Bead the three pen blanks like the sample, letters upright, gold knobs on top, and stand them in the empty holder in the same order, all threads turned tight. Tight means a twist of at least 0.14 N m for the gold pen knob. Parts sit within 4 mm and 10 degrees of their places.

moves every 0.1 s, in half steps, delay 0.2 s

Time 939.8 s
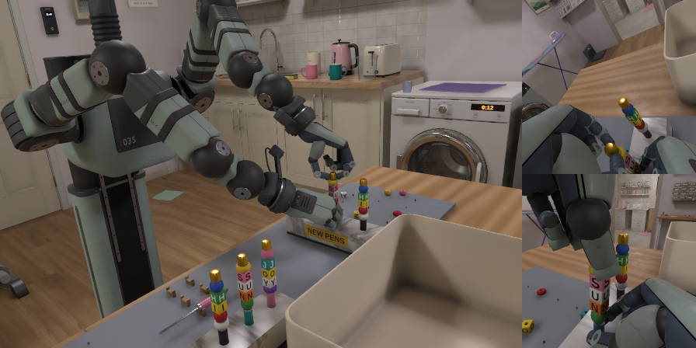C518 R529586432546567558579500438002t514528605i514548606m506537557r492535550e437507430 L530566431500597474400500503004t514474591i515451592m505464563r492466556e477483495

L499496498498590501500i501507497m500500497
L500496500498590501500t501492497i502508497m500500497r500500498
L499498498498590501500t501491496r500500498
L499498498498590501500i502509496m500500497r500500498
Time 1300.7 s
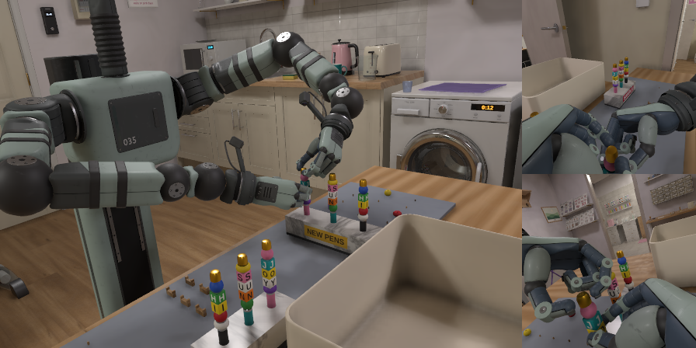C518 R517575441564538567572500431002t513527604i514546605m505538553r492536547e404546396 L516566441430571489485500599012t517480591i515448592m506463556r492466551e519509534

Lm500500503r500500502
hold
L498498501r500500501
R496498500 L501498502500496500500
L501496502500474500500
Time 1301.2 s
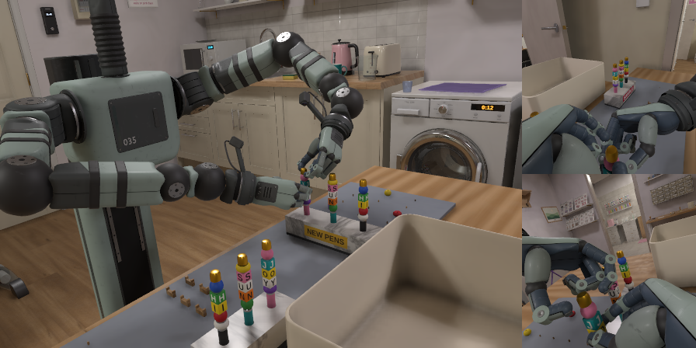C518 R517575441564538567572500431002t513527604i514546605m505538553r492536547e404546396 L516566441430571489485500599017t514482590i514440592m506463562r492466555e519509534

L498494505500450500500
L497492508500424500500
L497494508502408499500e490478558
L495498507502406499500
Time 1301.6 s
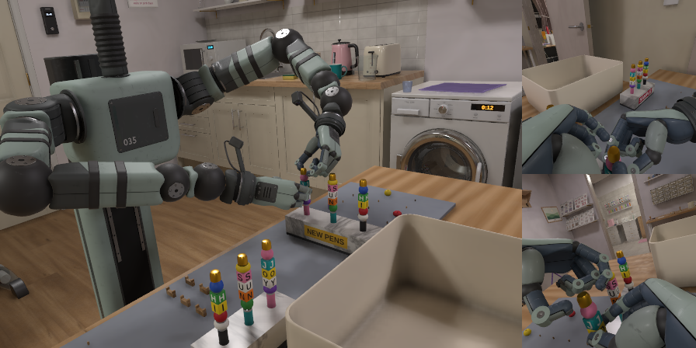C518 R516575441564538567572500431002t513527604i514546605m505538553r492536547e404546396 L517565441435570472460500592017t514481590i514440592m506463562r492466555e519507539

L495500504501410497500
L495502503501414497500t500498500i500502500e480458441
L494504501501422497500i500502499
L496504500501436497500t501490497i502510496m500500499r500500499
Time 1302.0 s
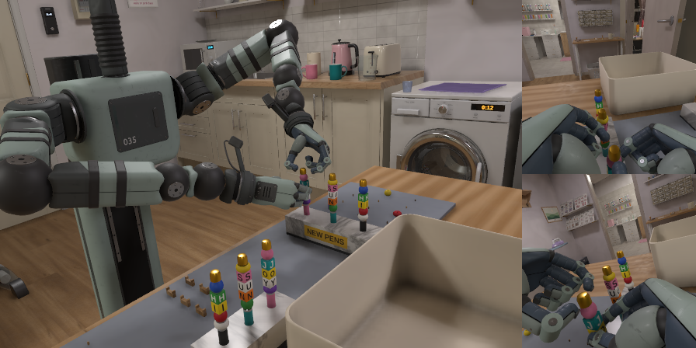C518 R516575441564538567572500431002t513527604i514546605m505538553r492536547e404546396 L517565441466571438412499547017t514481590i514440592m506463562r492466555e516501546

L497500499499462498500t500498500i500502500m500500501r500500501
Lt501495499i501505499m499500500r500500499
Lt500503501i499496502m500500501r500500501
Lt500502501
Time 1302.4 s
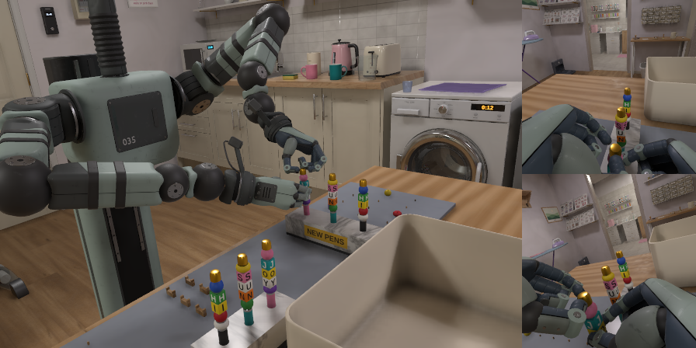C518 R516575441564537567572500431002t513527604i514546605m505538553r492536547e404546396 L517566441492570429401500511008t514476589i515446590m506463562r492466555e509491529

hold
L497498499t500500501i500502501
L497498499t500496500i500505500
L497498499t500495500
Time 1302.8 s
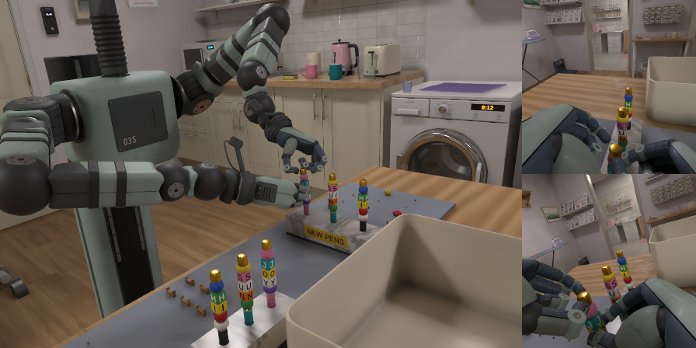C518 R516575441564538567572500431002t513527604i514547605m505538553r492536547e404546396 L517566441492570429401500511012t514478590i514443591m506463562r492466556e509491528

Li500505500
Lt500499500i500505500
Ri509464473 Lt500503500i501505500
Li501505500
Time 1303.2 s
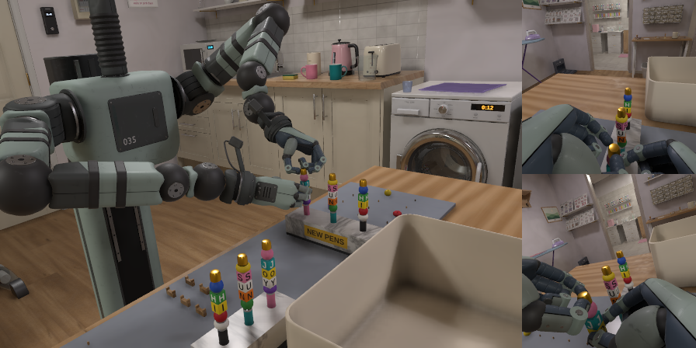C518 R516575441564538567572500431002t513527604i514547605m505538553r492536547e404546396 L517566441492570429401500511005t514474591i515449592m506463562r492466556e509491528

Lt500501500i500501500
Lt501491496i501508495m500500499r500500498
Lt502483492i503513490m500500497
Lt501488495i502510494r500500497
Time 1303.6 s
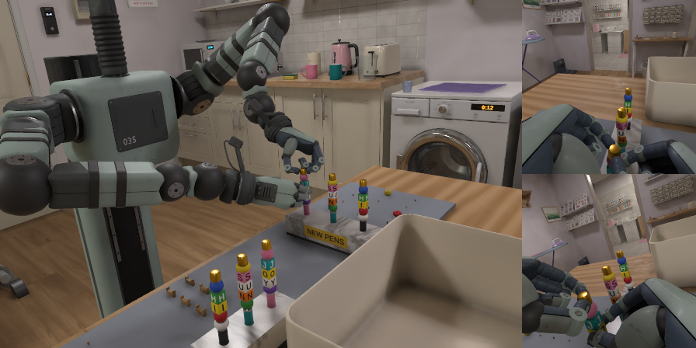C518 R516575441564538567572500431002t513527604i514547605m505538553r492536547e404546396 L517566441492570429401500511006t514476591i515452592m506463562r492466556e509491528

Li502511494m500500497
Lt501489495m500500497r500500498
Lt501488495i501512493r500500498
L496496500500502500500t501487494i501513492m500500497r500500498
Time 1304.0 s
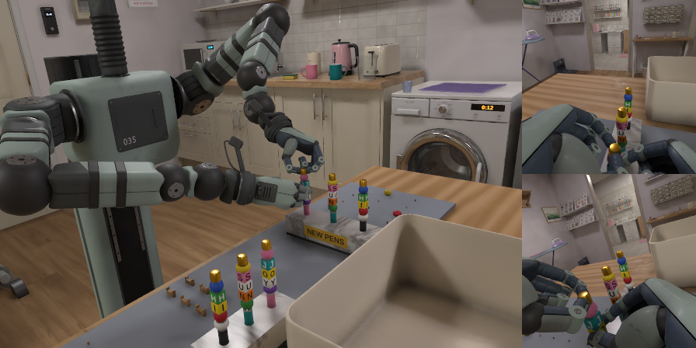C518 R516575441564538567572500431002t513527604i514547605m505538553r492536547e404546396 L517566441492570430401500511002t515473590i517453592m506463559r492466553e509491528

L496498497500514500500r500500498
L496500497500530500500t503486493i503514491m500500497r500500498
R499500503 L499500498500544500500t503485492i503515490r500500498
L499500498500554500500t503483491i504516489m500500498r500499498
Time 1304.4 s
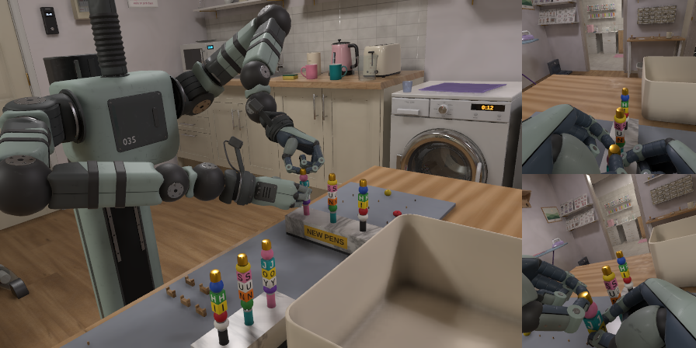C518 R516575441564538567572500431002t513527604i514547605m505538553r492536547e404546396 L517566440487571430402500518002t514473591i515453592m506463556r492466551e510492530

L497498495500558500500t502481488i504518487m500499498r500499498
L495498494498558501500t502479486i504519486
R499498503 L492496493498558501500t502476484i505521484r500499499
L490496494500558500500t502476483e513528498
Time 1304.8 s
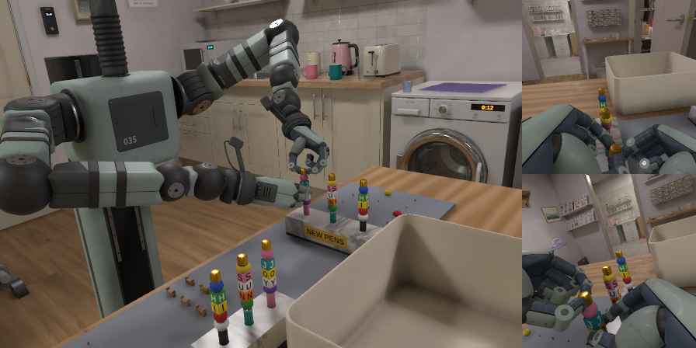C518 R516575441564538567572500430002t513527604i514546605m505538553r492536547e404546396 L517566440463571440415500553003t516474591i516453591m506463553r492465548e516501545

L491496495500558500500r500499499e511524486
Rt505538478i508465475 L491496495498558501500t500476482e508516470
L489496496498560501500e505512455
L488496497500558500500e504512445
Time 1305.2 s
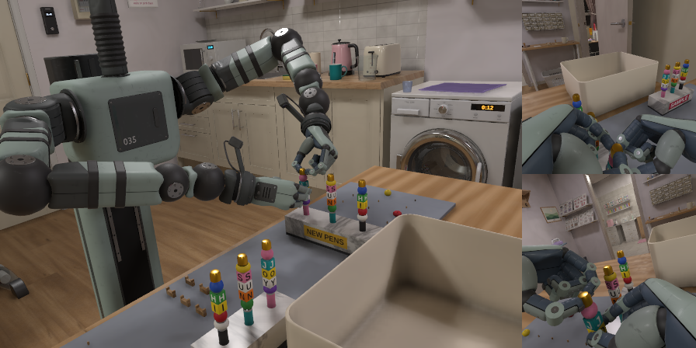C518 R516575441564538566572500430003t514526604i514546605m505538553r492536547e404545396 L517566440442571459443500582003t518474592i516454591m506462553r492464547e518506547

L487496495502550499500e503512445
L488496494502540499500
L488496497500524500500
L488496497500510500500t499480488i503516490
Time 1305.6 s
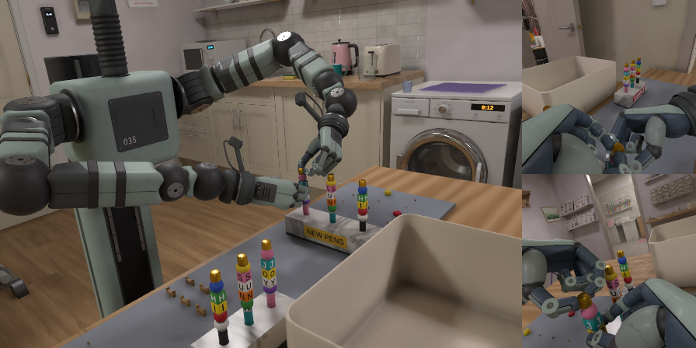C518 R516575441564538567572500431003t513526604i514545605m505538553r492536547e404545396 L517566441431571483477501597003t518473592i516454591m506462553r492464547e519509538

L490496498t499493496i501506497
Lt500501500i500500501
Li500499500
Lt501501500
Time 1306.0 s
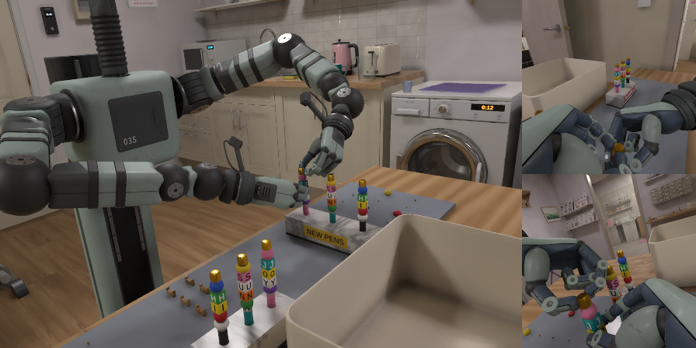C518 R516575441564538567572500431003t513526604i514545605m505538553r492536547e404545396 L517566441430571488484501599003t517474592i516454591m506462553r492464547e520510535

Li500499499
Lt501502499i500497499
Lt500505499i499492500m500501503r500501502
Lt497507498i498489500m500500505r500502505
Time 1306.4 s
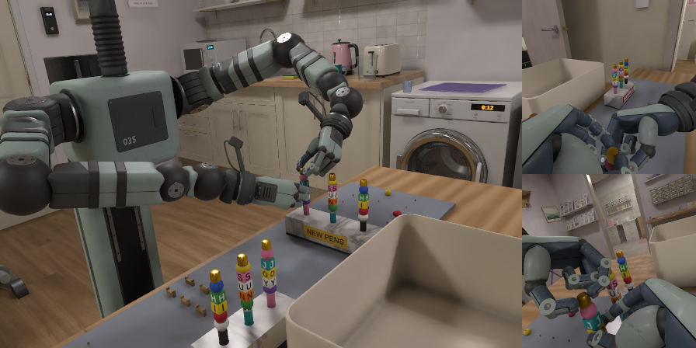C518 R516575441564538567572500431003t513526604i514546605m505538553r492536547e404545396 L516566440430571489485501599006t518476593i516453591m506462553r492464547e519510534

Lt497505499i499490501m500500505r500502506
Lt497502499i499494501m500500505r500501505
Lt498499500m500500505r500500504
Lm500501504
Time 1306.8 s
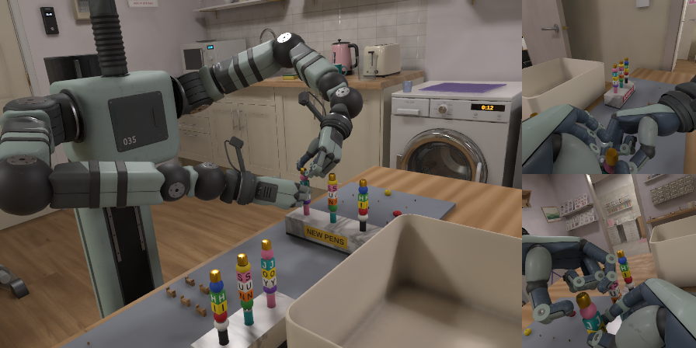C518 R517575441564538567572500431003t513526604i514546605m505538553r492536547e405546396 L516566440430571489484501599017t515482591i514442591m506463557r492466552e519510534

R497498499 Lr500500502
L501498502500496500500
R496498500 L502496504500476500500
L500494504500450500500
